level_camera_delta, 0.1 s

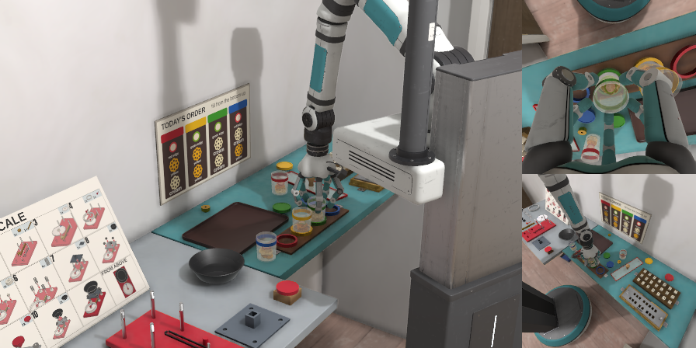R 148 905 1898, 0 100 0, -96 0 26, 61, tips 0 -39 146, 37 -12 146, 22 31 146, -23 31 146, -36 -12 146. Base. Camera 971, 0 40 92, 100 1 0

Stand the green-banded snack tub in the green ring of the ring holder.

R501498500500500500496t500503500i496501500m498497500r502497500l503501500
